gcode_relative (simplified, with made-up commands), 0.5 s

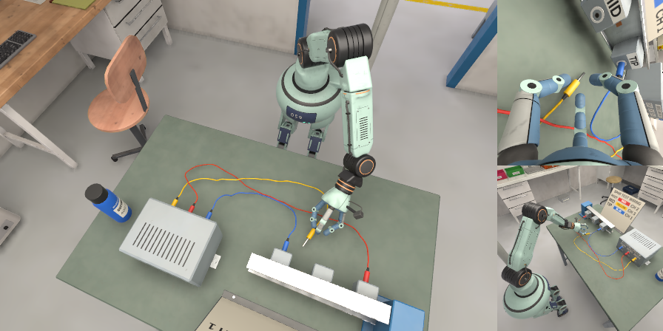R 623 223 57, 79 -19 -58, 7 -92 39, 33, tips 0 -25 146, 21 13 146, -21 12 147. Base. Camera 955 168 1005, -43 -24 -87, -38 92 -7

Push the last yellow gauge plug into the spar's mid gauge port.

G91 G1 X-0.7 Y-3.9 Z-7.9 A0.0 B0.3 C-0.3 S33.7
